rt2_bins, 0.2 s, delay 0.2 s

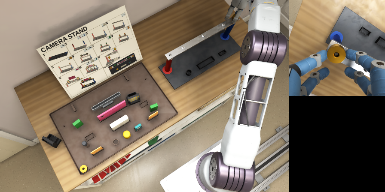R 821 -490 176, 1 1 -100, -52 85 0, 29, tips 18 -23 147, 18 23 147, -18 22 147, -18 -23 146. Camera 418 272 1097, 29 -19 -94, -54 -84 0

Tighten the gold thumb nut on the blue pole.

0 129 126 128 128 128 94 230 128 136 126 128 122 125 128 122 125 128 134 126
